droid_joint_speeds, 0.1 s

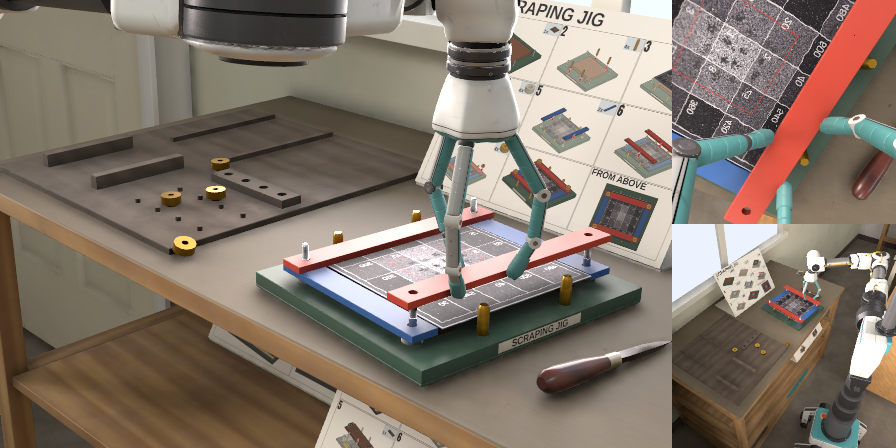R joints 76 96 -82 115 88 -82 130, 391 -578 76, 2 0 -100, -36 -93 0, 56, tips 0 -17 202, 36 23 201, -37 22 200. Torso joints 371. Base. Camera -529 -984 508, 80 49 -36, 52 -85 0

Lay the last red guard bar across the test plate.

[-0.03, -0.01, -0.02, -0.01, -0.02, 0.05, 0.00, 0.76, 0.000, 0.000, 0.000, 0.000, 0.000, 0.000, 0.000, 0.000, 0.000, 0.000, 0.000, 0.000, 0.00]
